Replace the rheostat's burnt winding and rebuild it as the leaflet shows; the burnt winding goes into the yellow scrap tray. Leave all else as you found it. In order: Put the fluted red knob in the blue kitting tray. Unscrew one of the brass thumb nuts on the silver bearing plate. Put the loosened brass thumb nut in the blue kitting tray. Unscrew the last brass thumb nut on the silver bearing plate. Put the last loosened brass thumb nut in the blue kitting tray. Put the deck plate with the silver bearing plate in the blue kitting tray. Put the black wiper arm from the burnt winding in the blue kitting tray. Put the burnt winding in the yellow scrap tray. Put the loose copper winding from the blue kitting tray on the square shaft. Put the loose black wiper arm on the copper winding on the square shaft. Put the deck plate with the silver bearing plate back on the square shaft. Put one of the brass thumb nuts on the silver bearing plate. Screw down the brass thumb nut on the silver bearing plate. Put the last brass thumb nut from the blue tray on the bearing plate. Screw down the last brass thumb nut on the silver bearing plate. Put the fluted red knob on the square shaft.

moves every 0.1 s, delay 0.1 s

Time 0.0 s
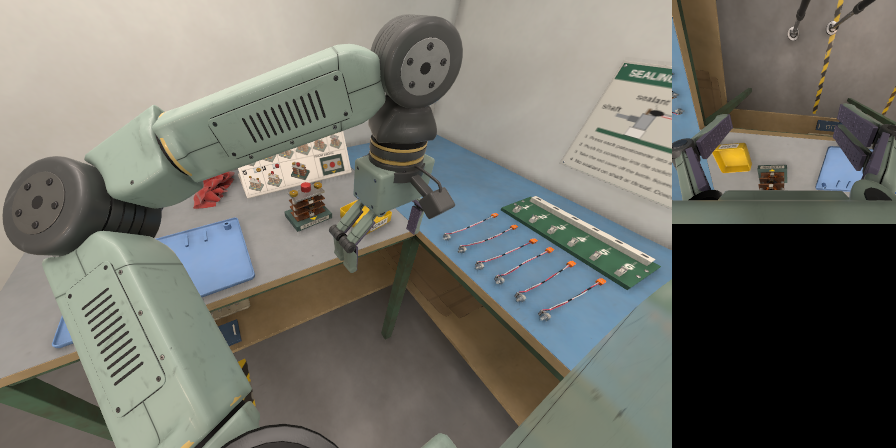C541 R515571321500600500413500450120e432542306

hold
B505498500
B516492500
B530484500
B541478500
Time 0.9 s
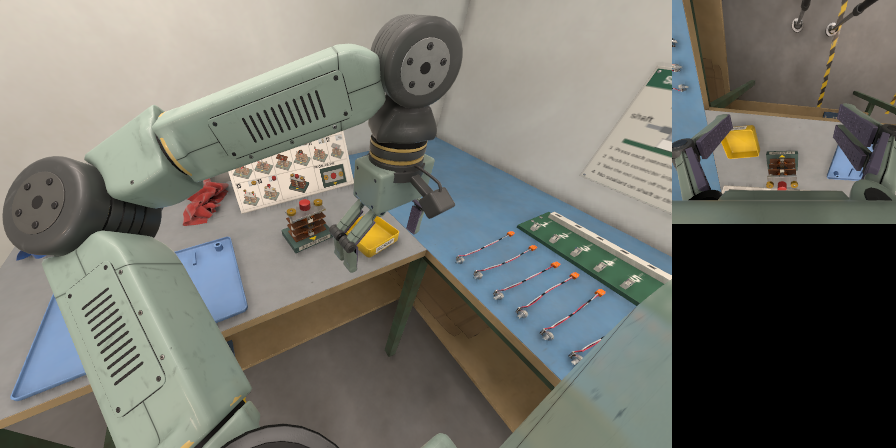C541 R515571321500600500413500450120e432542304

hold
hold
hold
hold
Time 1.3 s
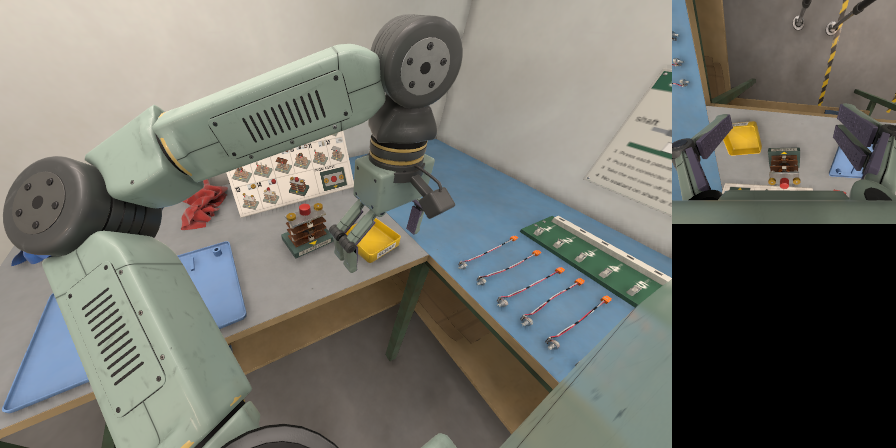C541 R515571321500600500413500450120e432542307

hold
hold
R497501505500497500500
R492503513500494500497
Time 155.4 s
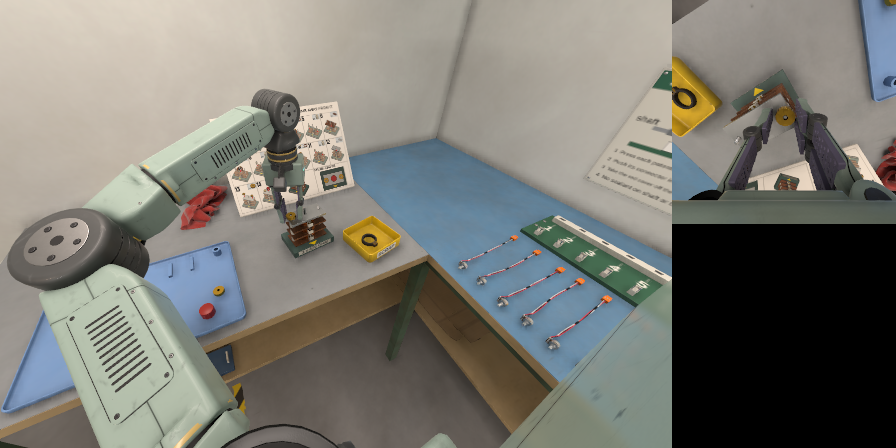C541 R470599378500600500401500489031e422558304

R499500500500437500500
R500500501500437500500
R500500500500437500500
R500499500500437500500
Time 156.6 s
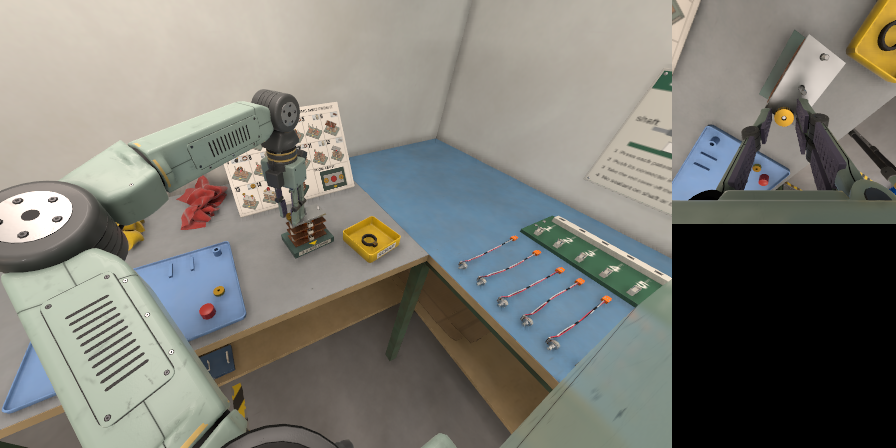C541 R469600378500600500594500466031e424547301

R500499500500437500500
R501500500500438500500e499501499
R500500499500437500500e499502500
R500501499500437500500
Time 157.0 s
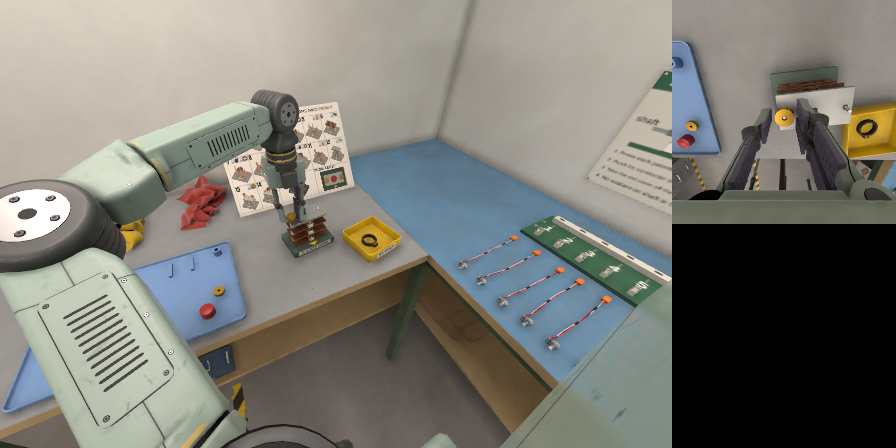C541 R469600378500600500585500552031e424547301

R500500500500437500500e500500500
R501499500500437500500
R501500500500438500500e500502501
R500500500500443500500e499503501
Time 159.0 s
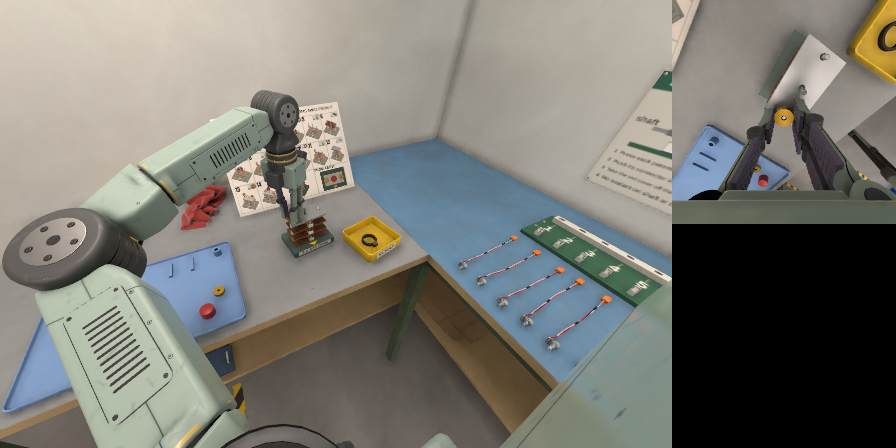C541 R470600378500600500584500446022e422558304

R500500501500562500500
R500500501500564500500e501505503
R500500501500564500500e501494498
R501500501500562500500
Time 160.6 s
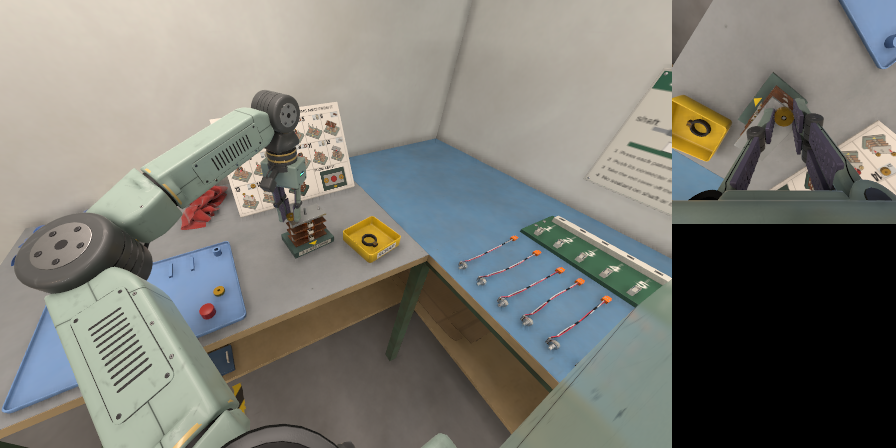C541 R470600378500600500405500533022e422560305

R501500500500450500508
R501500500500438500500
R500500500500437500500
R499500501500437500500
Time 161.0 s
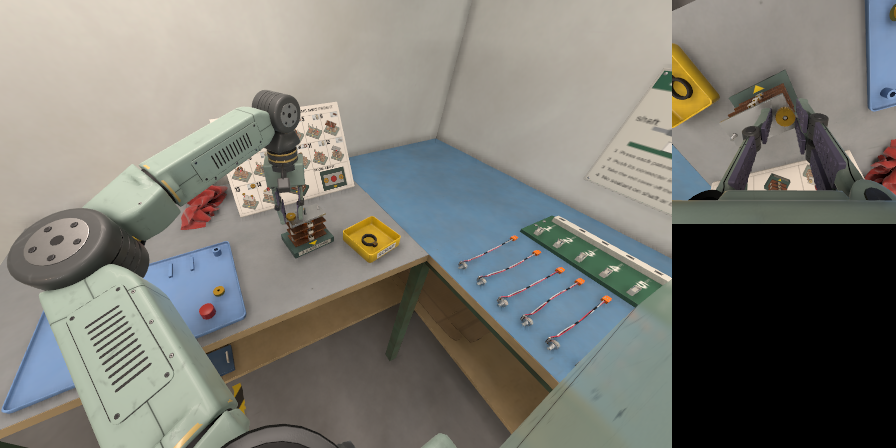C541 R470600378500600500403500477031e422558304

R499500501500437500500
R500500500501437500500
R500500500501438500500
R499500500500437500500
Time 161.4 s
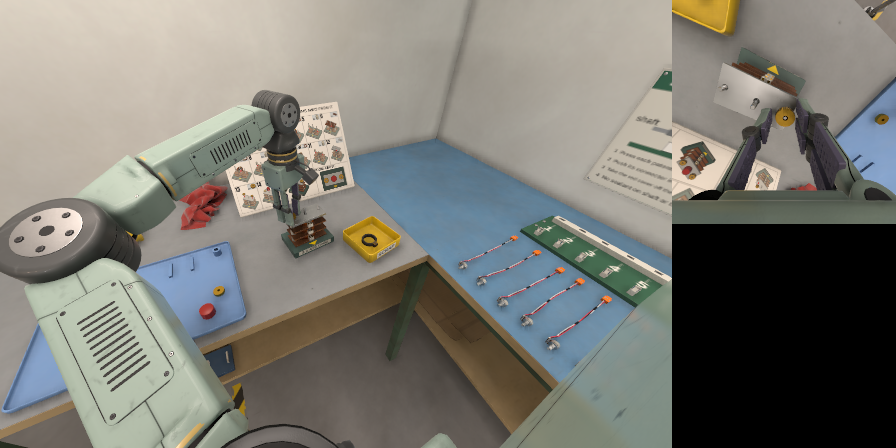C541 R470600378500600500456500410031e422553303

R499499500500438500500
R499500500500437500500
R500500499500437500500e501495498
R500500500500438500500
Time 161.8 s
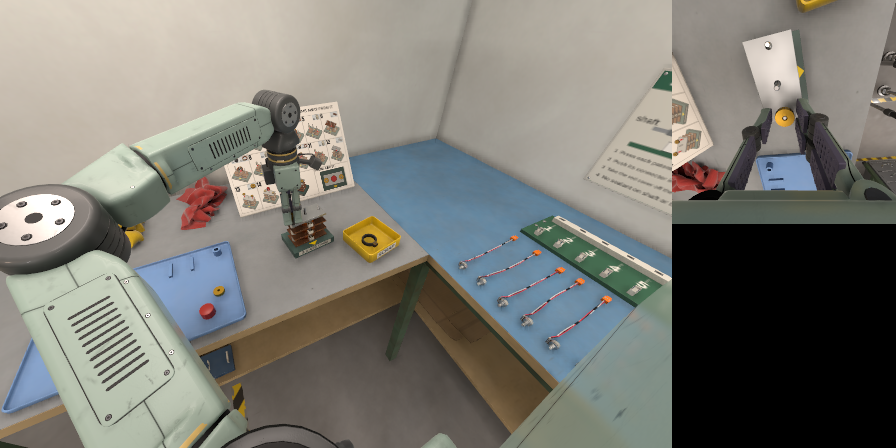C541 R469600378500600500544500410031e424548301

R500500500501438500500e500498499
R500499500501437500500e498502499
R499500499500437500500
R500500499500437499500e499501500
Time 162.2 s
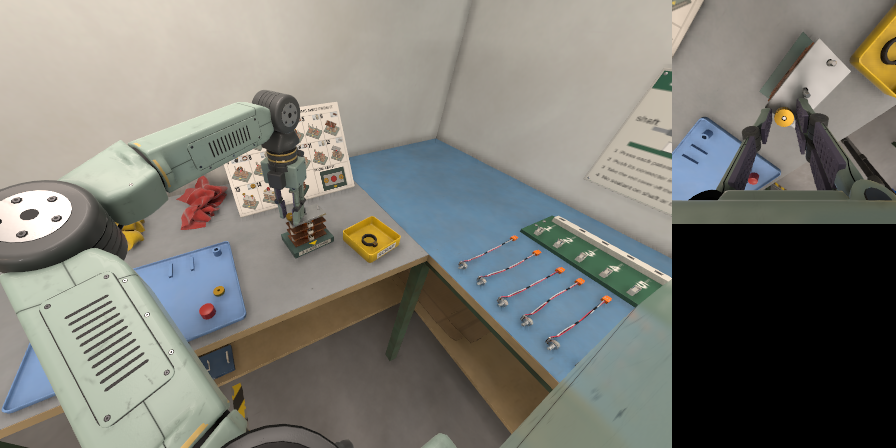C541 R469600378500600500597500477031e424547301

R500500499500437500500e499501500
R500501499500437500500e499502500
R500500500500437500500e500502501
R501499500500438500500
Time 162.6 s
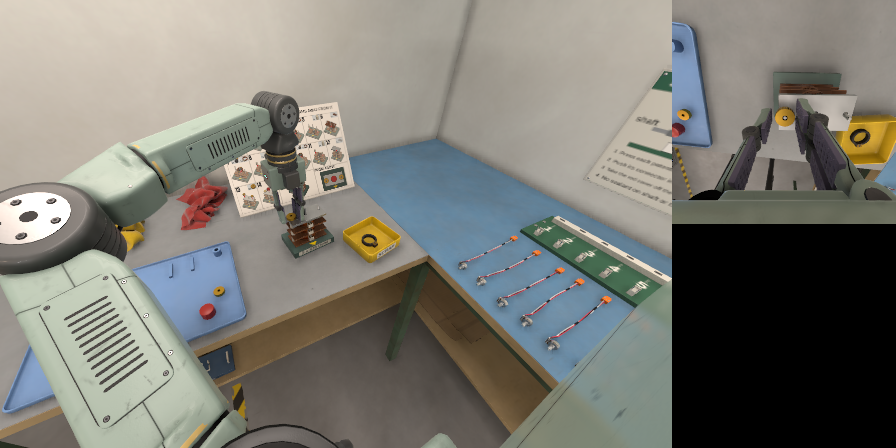C541 R469600378500600500578500563031e423547301

R501500500500439500500e500501500
R500500500500438500500e500500500
R500501500500445500478
R500499500500487500500
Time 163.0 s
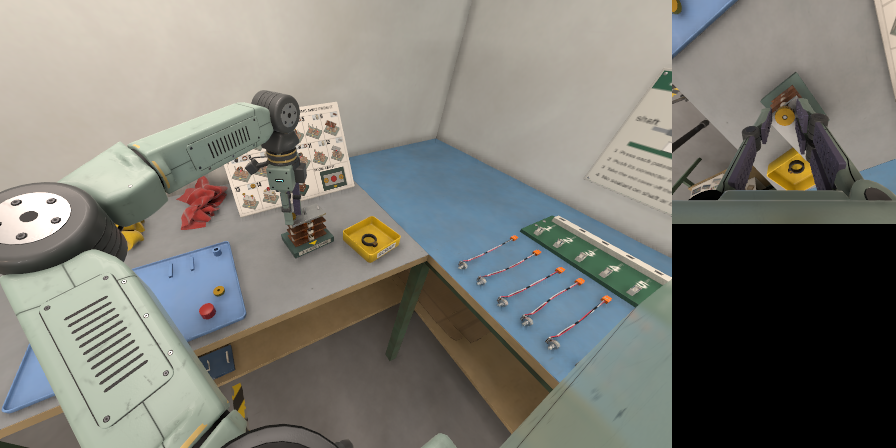C541 R470600378500600500500500600031e423547301

R500500500500532500500
R500500500500557500500
R500500500500562500500
R500500500500564500500e496518505
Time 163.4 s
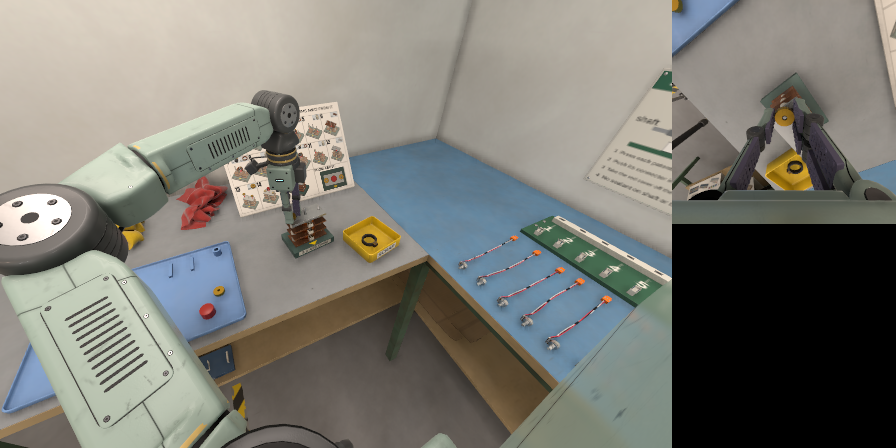C541 R470600378500600500521500598023e423549301

R500500500500563500500
R500500500500562500500
R500500501500562500500
R500500501500563500500
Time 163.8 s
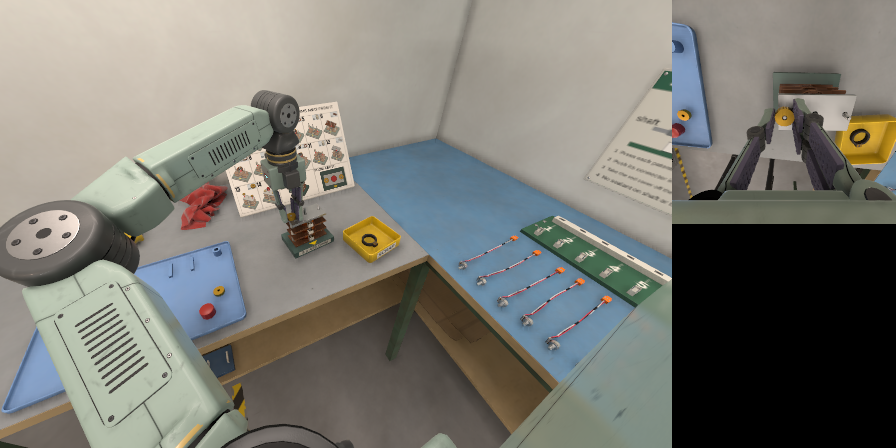C541 R469600378500600500590500544022e422555303

R500500501500564500500
R500500501500564500500e501498500
R500500501500561500500
R501500500500550500500
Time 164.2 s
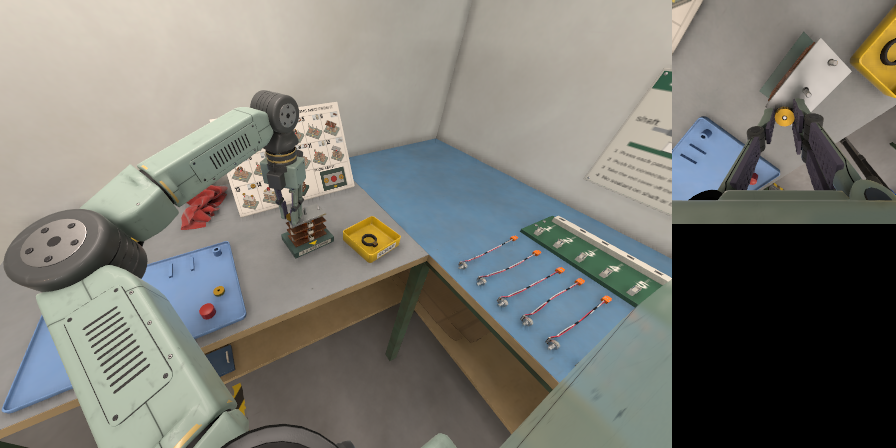C541 R469600378500600500590500457022e422557304

R501500500500539500500
R501500500500533500500
R501500500500532501500e501495500
R500500500500532501500e501489497
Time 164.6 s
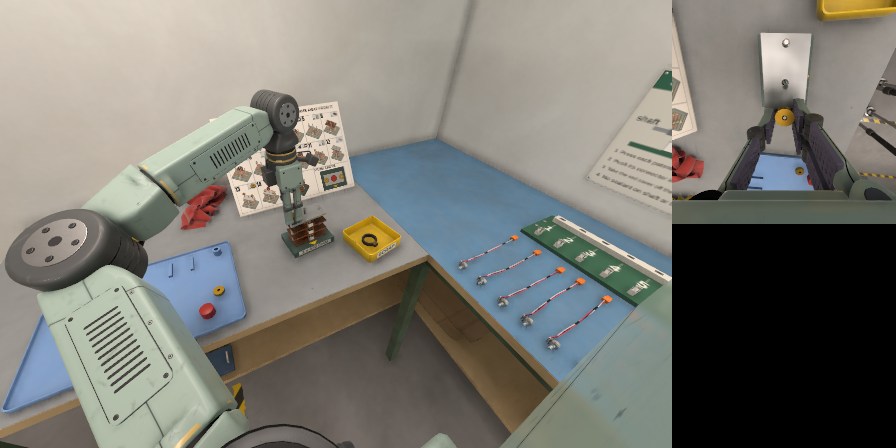C541 R469600378500600500549500413022e422559304

R500500500500531500500
R500500500500530500500
R501500500500531500500
R501500500500531500500
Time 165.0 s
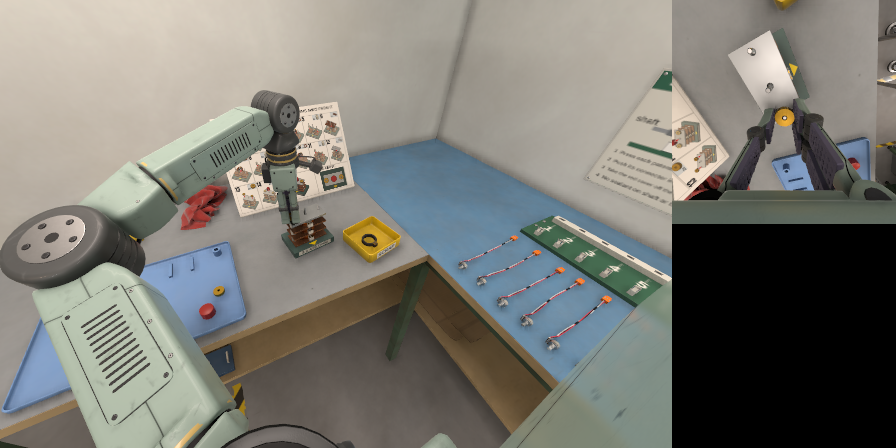C541 R470600378500600500506500400022e422557304

R501500500500531500500
R501500500500531500500e501496500
R501500500500530500500e501490497
R500500500500523500500
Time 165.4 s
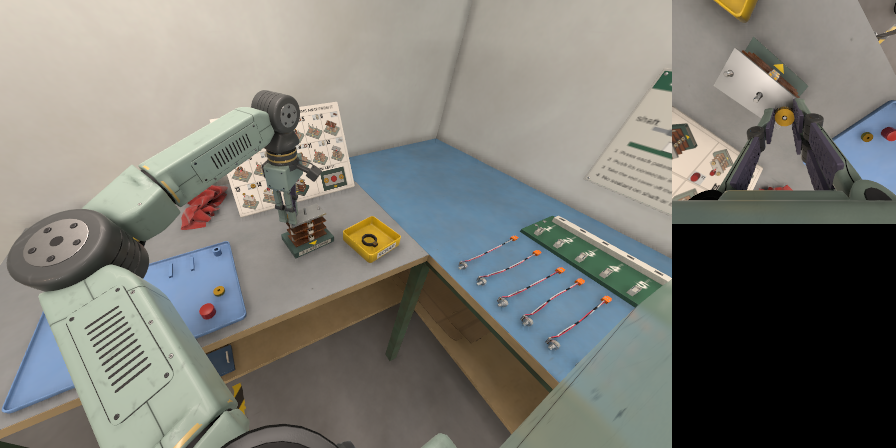C541 R470600378500600500462500407022e422558304

R500500500500515500500
R500500500500499500500
hold
hold
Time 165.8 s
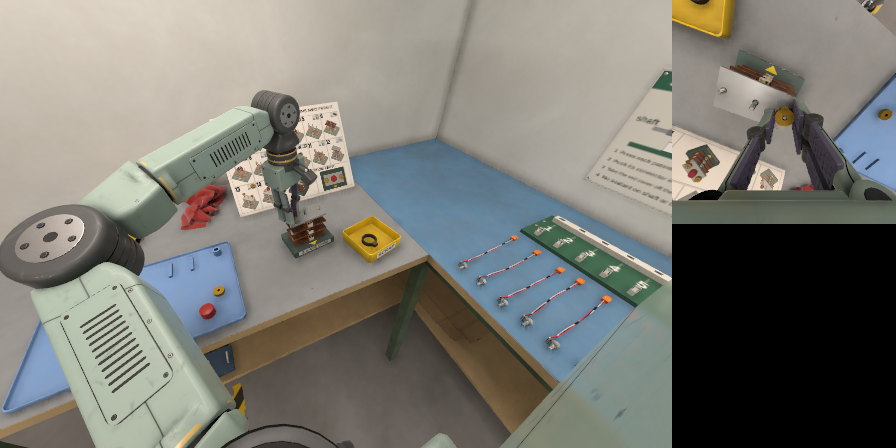C541 R470600378500600500444500417022e422556303

hold
R500500500500500500500
R500500500500500500514
R500500500500500500511
hold
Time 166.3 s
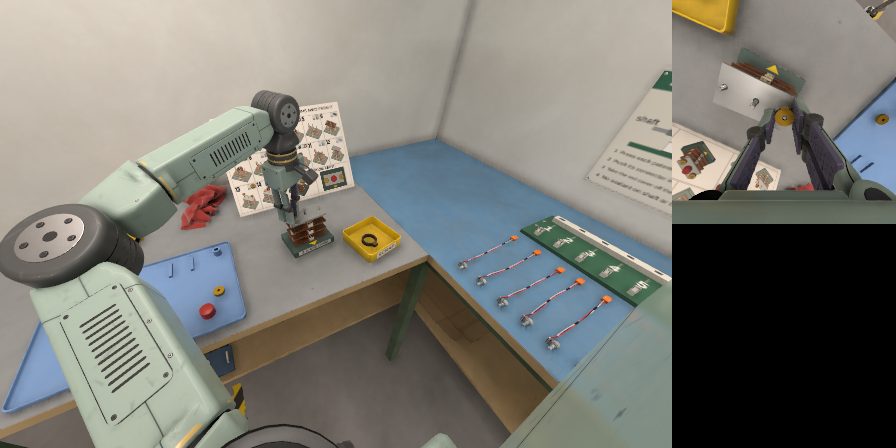C541 R470600378500600500447500415024e422556303

hold
hold
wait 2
R500494500
R500486500500499500500
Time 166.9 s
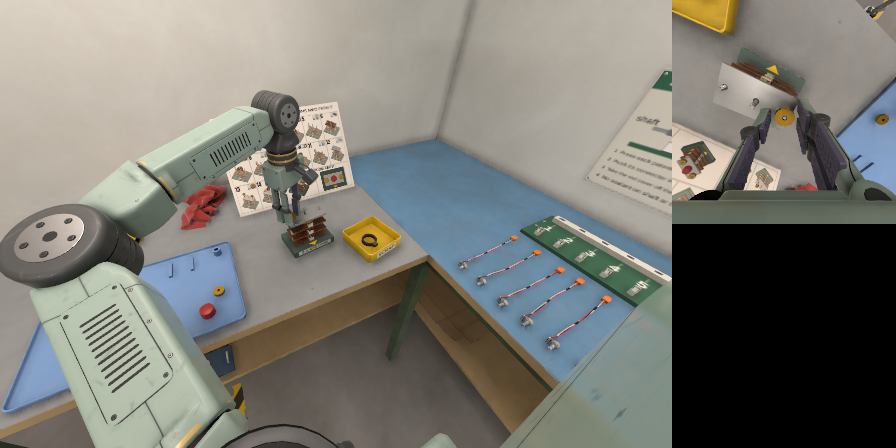C541 R470600378500600500447500415033e422556303

R498478498500496500500
R495475494500491500500
R488483488500479500500
R480494481500466500500
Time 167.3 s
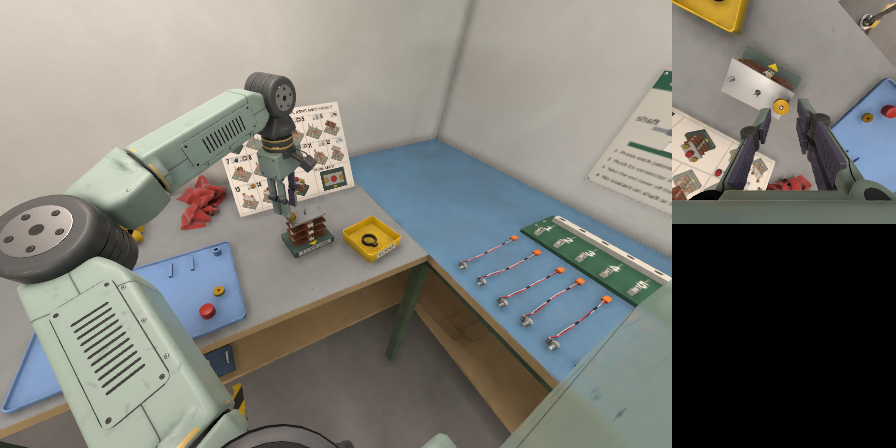C541 R467591376500600500460500408033e422551301

R473504474500455500500
R471509471500449500500
R470514469499446500500
R469517470499445499500
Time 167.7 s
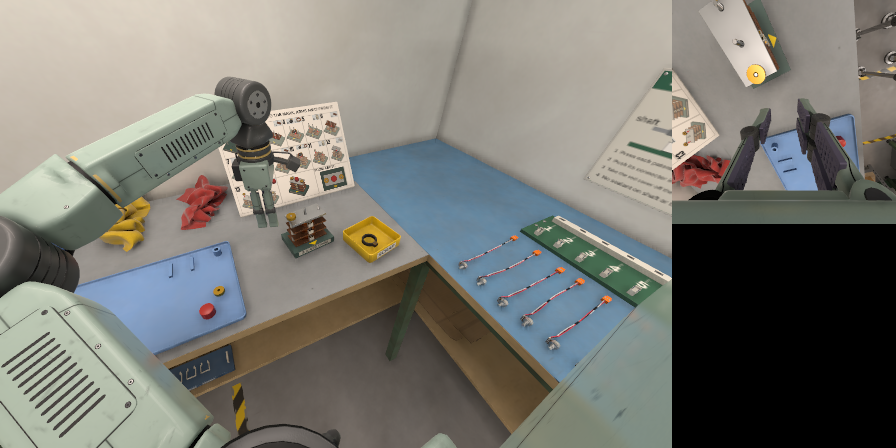C541 R457593366500600501519501402033e415549290

R469518470500445499500
R469518470500446500500e485498460
R470518469499446500500e487500461
R469519469499445500500e485512463
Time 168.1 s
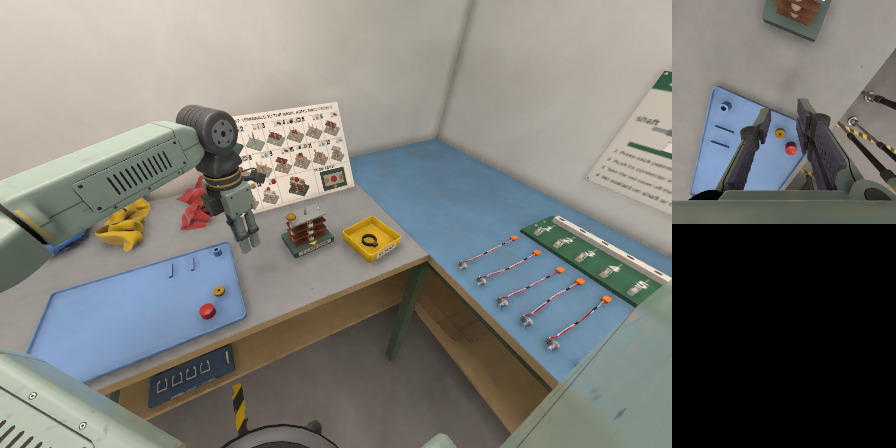C541 R444601354500600500583500445033e408547274

R470518471500447500500e488512464
R471520472500449500500e492506464
R478523478500461500500e495504472
R486527485499474500500e496506483
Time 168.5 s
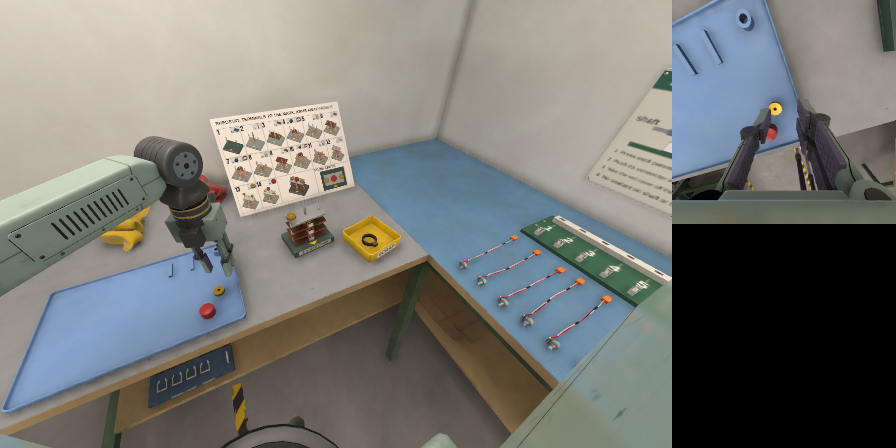C541 R432609342500600500599500515033e403550258

R493525493499487500500
R498518498
R500510500
hold
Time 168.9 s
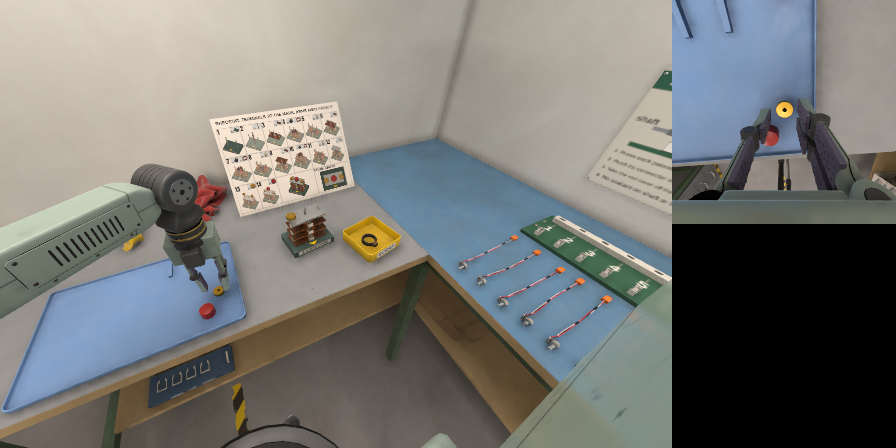C541 R429618339500600500595500532033e401553253

hold
hold
R500506500
R500513500
R500515500
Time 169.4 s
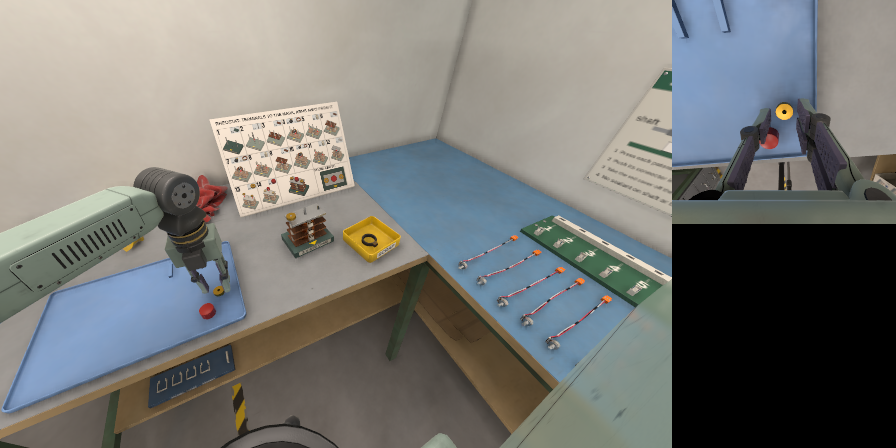C541 R429620339500600500595500531033e401553254

R500512500
hold
R500503500
hold
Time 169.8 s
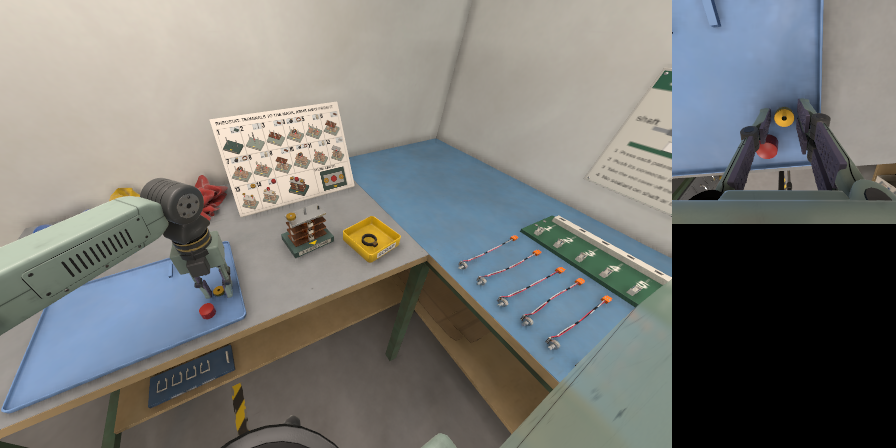C541 R429624339500600500595500531033e400556254

R500500500501500500476
hold
R500500500500500500500
hold
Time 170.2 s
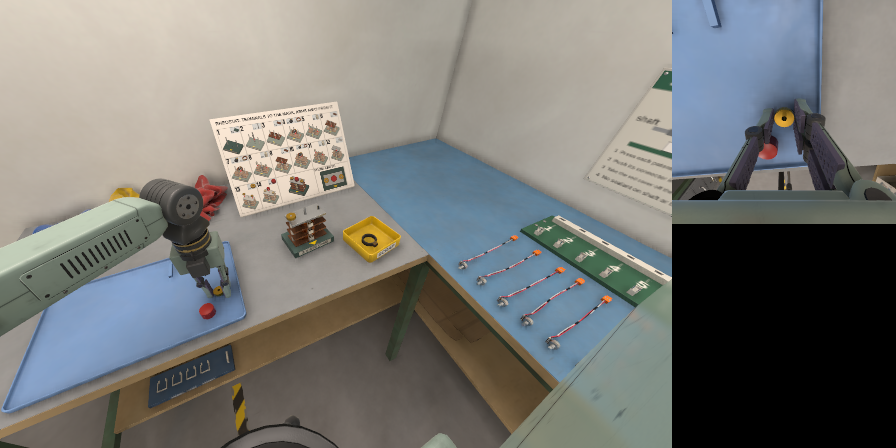C541 R429624339500600500595500531023e400556254

hold
hold
hold
hold
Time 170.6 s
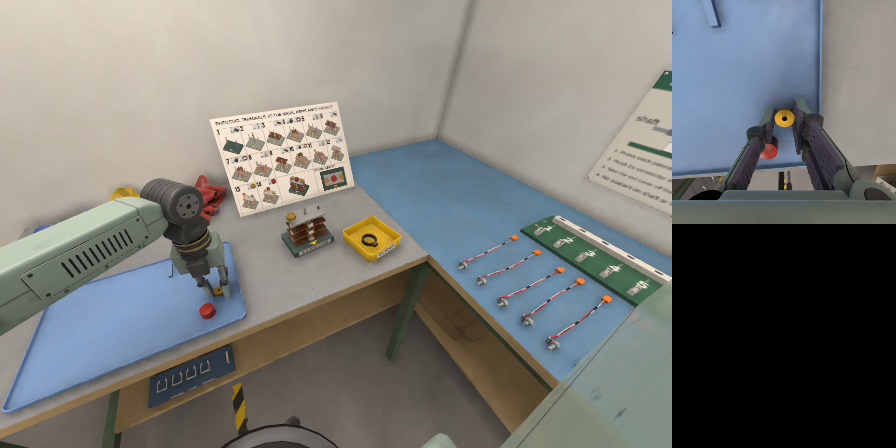C541 R429624339500600500595500531022e400556254

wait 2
R500493500
R501485501
R504474504500496500500
R510467508500491500500
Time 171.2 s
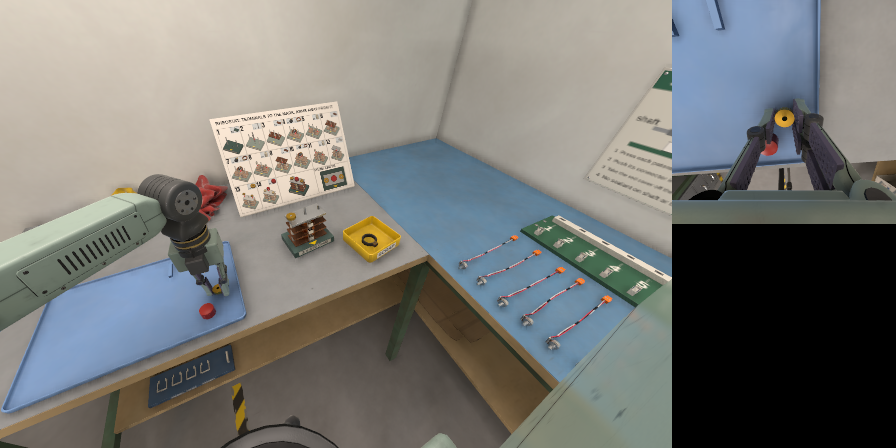C541 R429621339500600500595500531022e401554254

R520466518500482500500e505492523
R531470527500473500500e508493536
R537473533500468500500e511494545
R539472534500466500500e515492546
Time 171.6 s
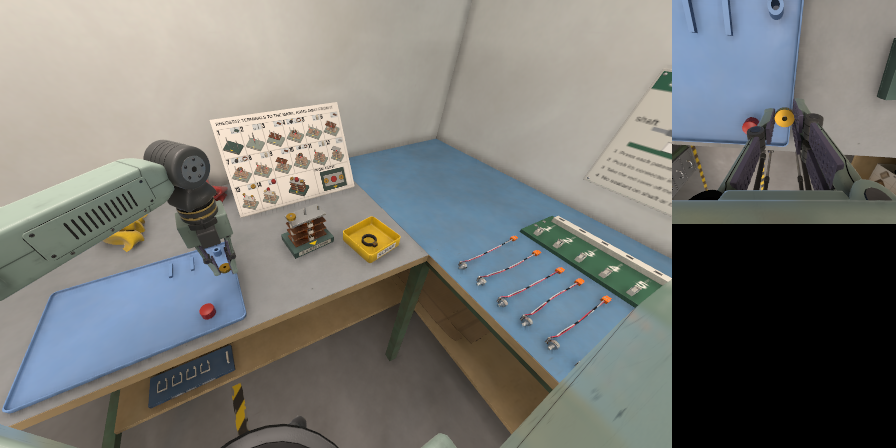C541 R437608346500600500585500553022e403550262

R539471535500465500500e519489545
R538474534500465500500e521492545
R540477535501464500500e524491543
R541481536501463500500e528490543
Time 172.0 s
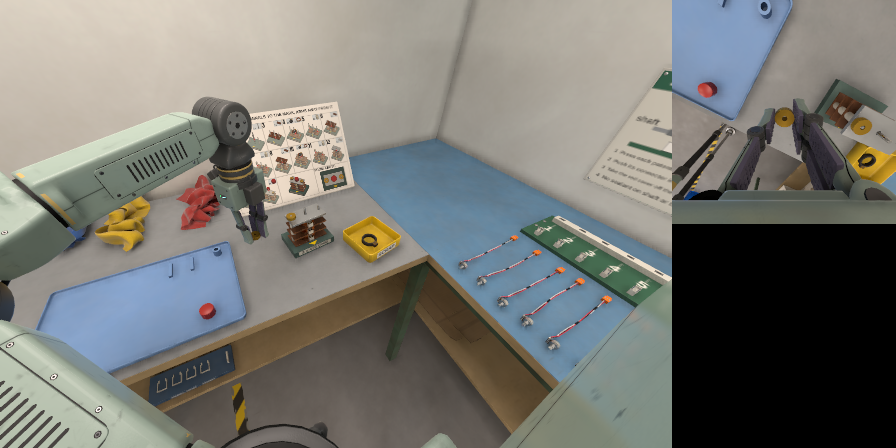C541 R453596360500600499549501587022e411546281

R542486537501462500500e530497544
R543491538501462500500e533498543
R543496538501461500500e537496541
R540498536501464500500
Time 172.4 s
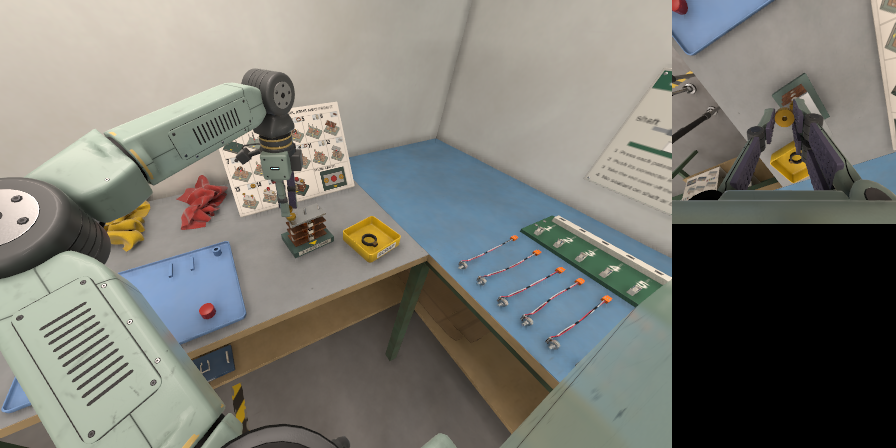C541 R473590377500600499491501600022e429543303

R534504529501470500500
R524510521501478500500
R512515511501488500500
R503515505
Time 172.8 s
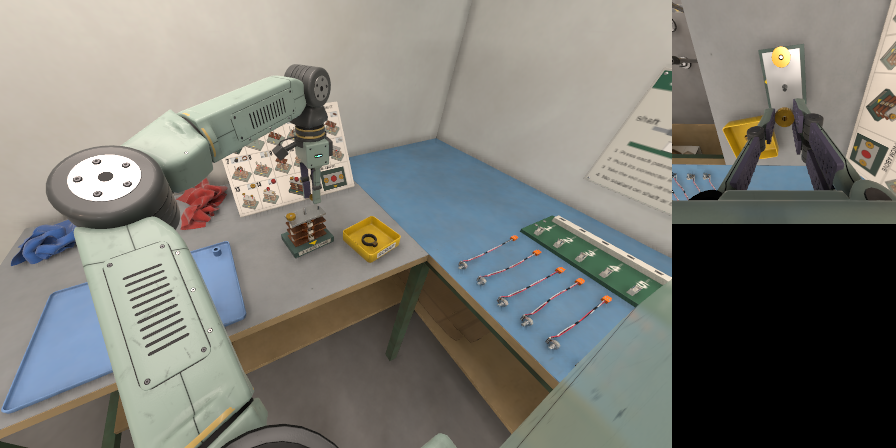C541 R485591387500600499455501590022e438542311

R500510501
hold
hold
hold
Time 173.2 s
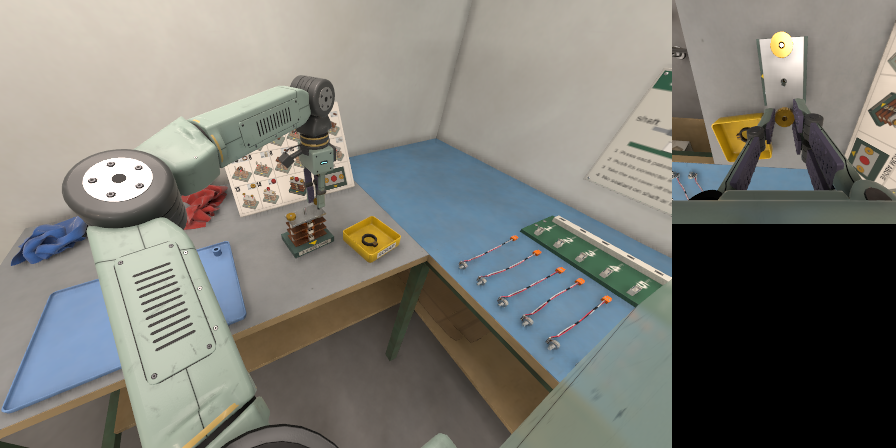C541 R487596388500600500452500588022e438544312

R499502500
R499504500500499500500
R499506500
R500507500
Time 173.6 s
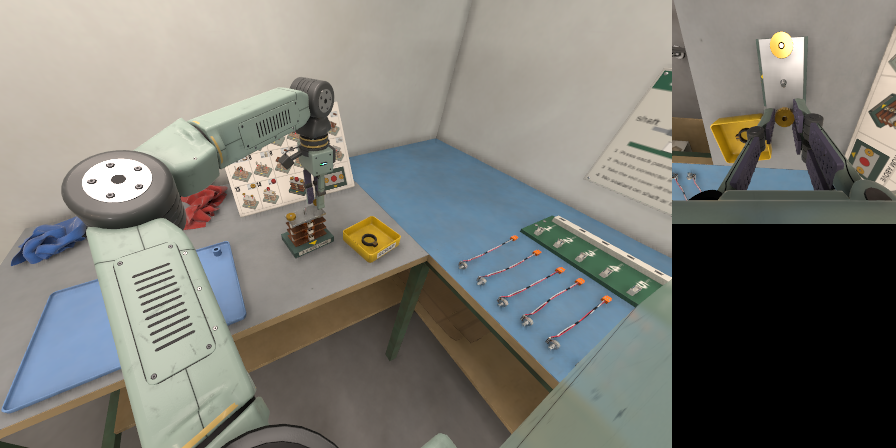C541 R486597388500600500451500587022e438544312

R500506499
R500505499
hold
hold
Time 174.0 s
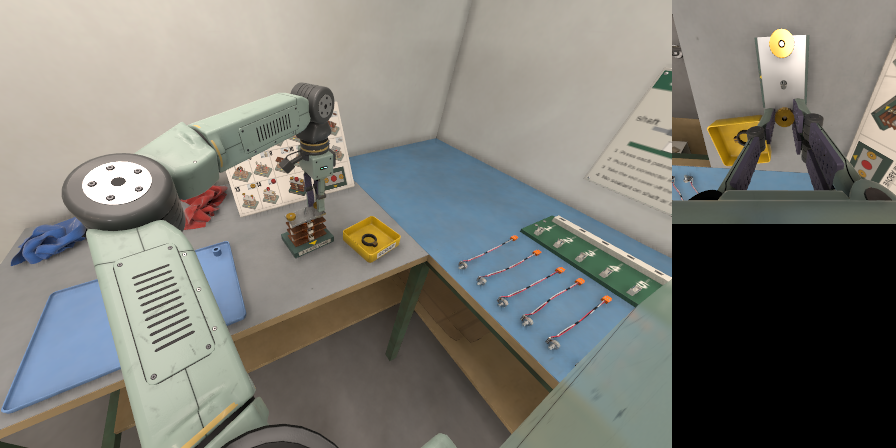C541 R486599388500600500451500587022e437545312

hold
R500500500500518500500
R500500500500538500500
R500500500500552500500
R500500500500558500500
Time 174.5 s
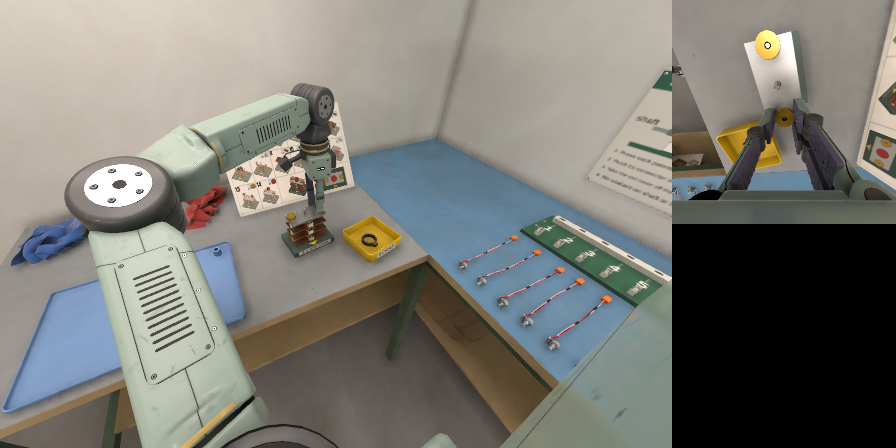C541 R487599388500600500475500597022e437547313

R500500500500561500500
R500500500500562501500
R500500500500562500500
R500500500500561500500
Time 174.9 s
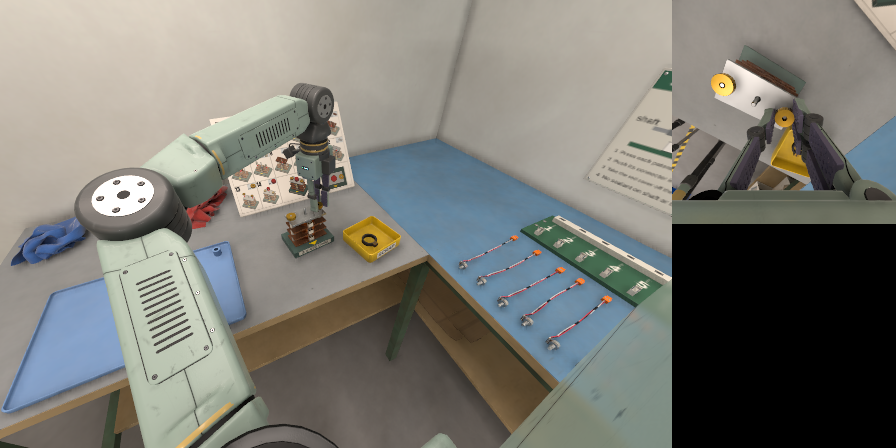C541 R486599388500600500558500582022e436551314

R500500500500563500500
R500500500500563500500
R500500500500563501500
R500500500500563501500
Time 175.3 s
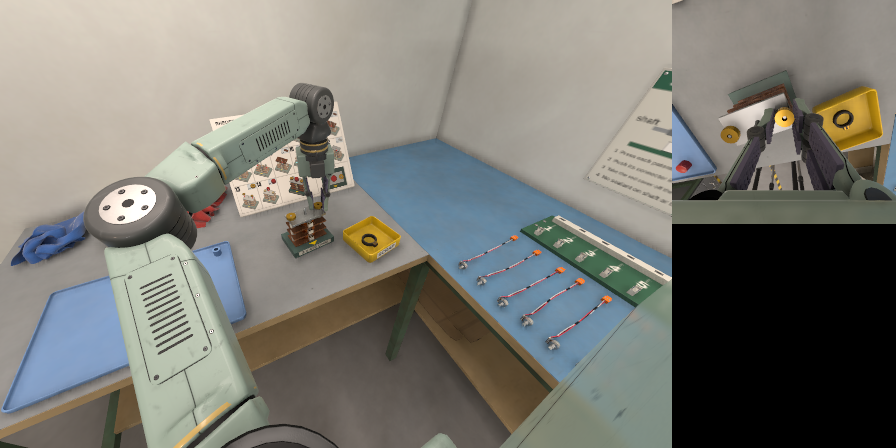C541 R486599389500600500600500507022e436555315

R500500500500562500500
R500500500500563500500
R500500500500562501500e501500501
R500500500500562501500
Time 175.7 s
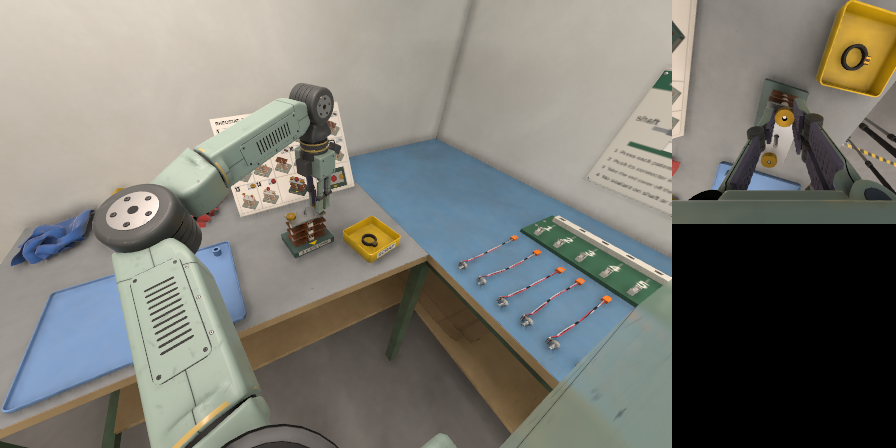C541 R486599389501600500567500426022e436558316

R500500500500561501500
R500500500500562500500
R500500500500563500500e500498499
R500500500500564501500e501492498
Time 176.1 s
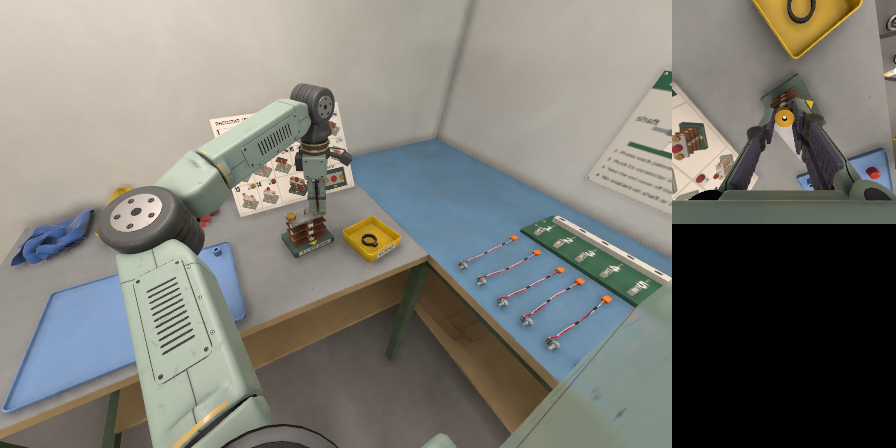C541 R487599389500600500485500401022e436559317

R500500500500563501500
R500500500500562500500
R500500500500563500500
R500500500500562500500
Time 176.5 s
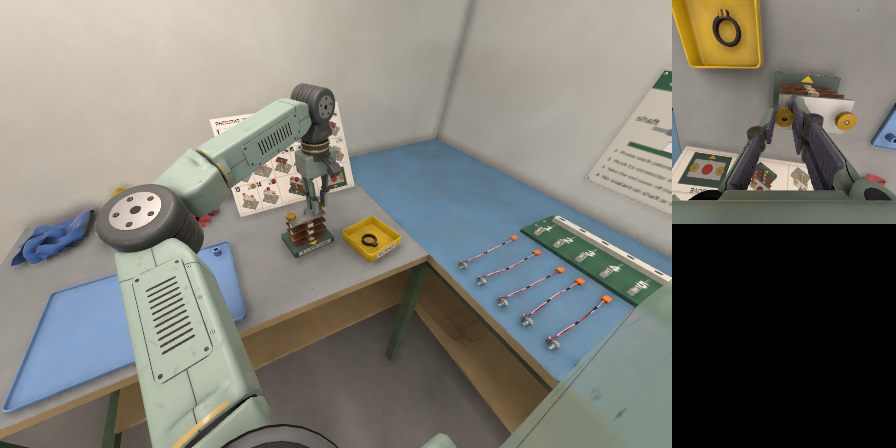C541 R487599389500600500414500450022e436558317

R500500500500555500500
R500500500500548500500
R500500500500529500500
hold
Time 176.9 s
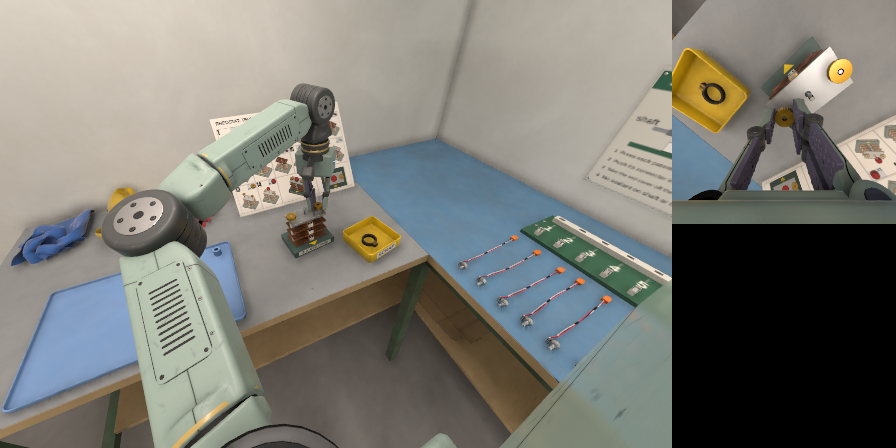C541 R487599388500600500404500527022e436561317

hold
hold
R500500501500482500514
R500500501500463500509e500484495
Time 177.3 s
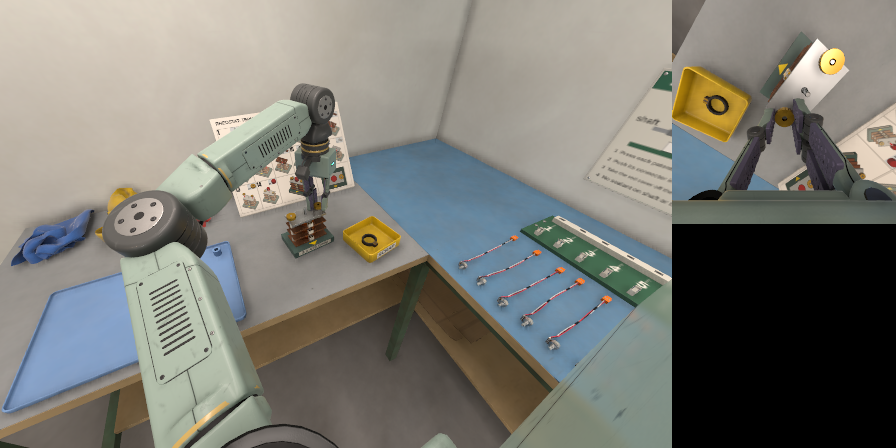C541 R487599388500600500407500536022e436561317

R500500501500448500500
R500499500500441500500
R500501500500439500500
R499500500500438500500e501488496
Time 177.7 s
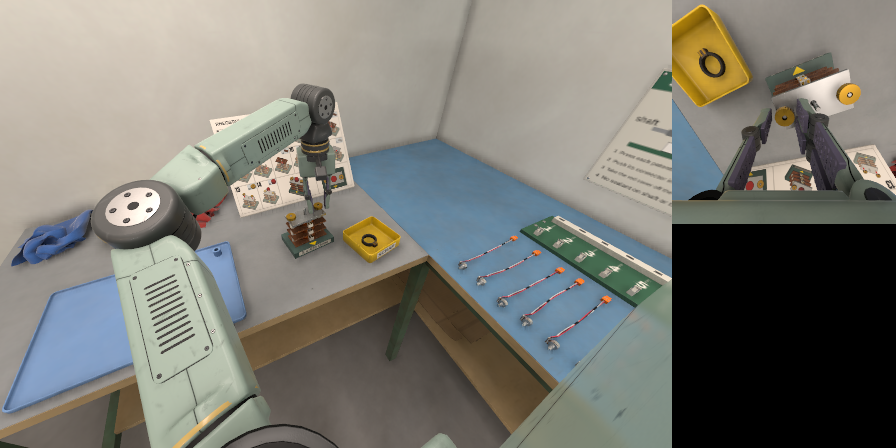C541 R487600389500600500404500471031e436556316

R500499500501437500500
R500499500500438500500e500496498
R500500500500438500500
R499501500500438500500
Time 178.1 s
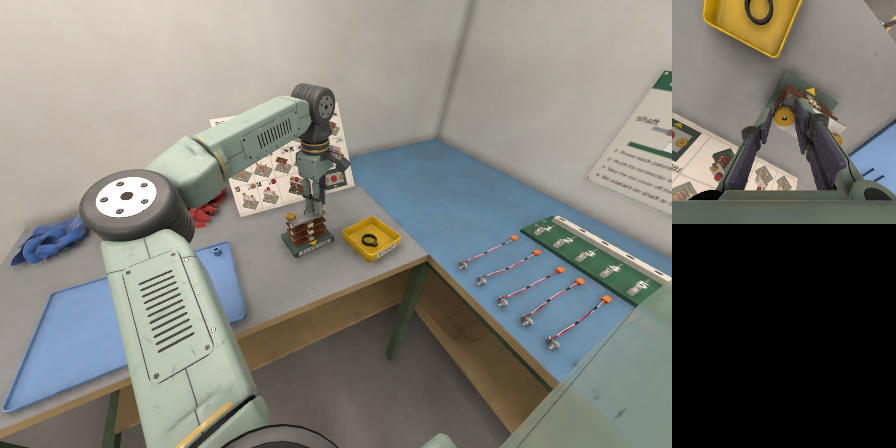C541 R487599389500600500463500407031e436552315

R499500500500438500500
R499499500500438500500
R500500500501437500500
R500500500501437500500
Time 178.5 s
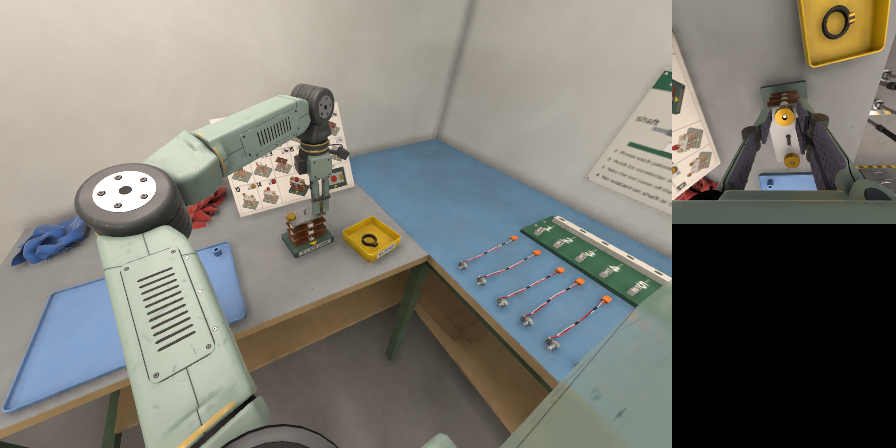C541 R486599389500600500549500413031e437549314

R500500500500437499500e499500499
R499500500500437500500e498505501
R499500499500438500500
R500499499500438500500e500499499
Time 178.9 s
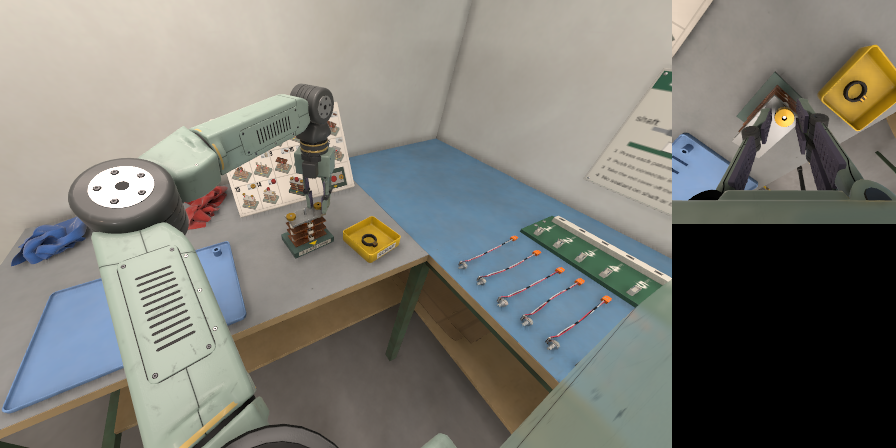C541 R486600389500600500599500485031e437547313

R500499499500438500500e500501500
R500501500500436500500
R501500500500438500500e499502500
R501499500500439500500
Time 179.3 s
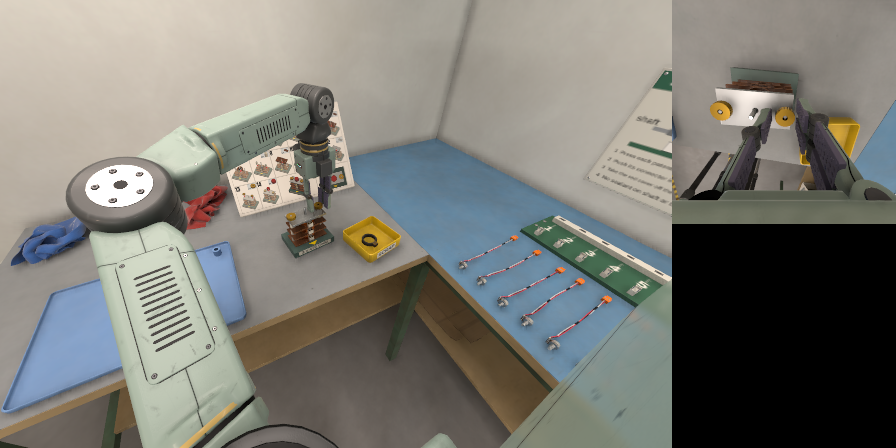C541 R486599388500600500573500568031e437546313

R500500500500439500500e501498500
R500500500500438500500e499502500
R500500499500444500500
R500500500500457500478
